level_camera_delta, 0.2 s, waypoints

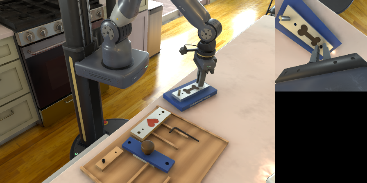R 259 556 830, 0 100 1, -11 -1 99, 13. Base. Camera 609, 0 59 81, 100 0 0

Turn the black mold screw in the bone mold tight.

R501500499500455500500 B500500500
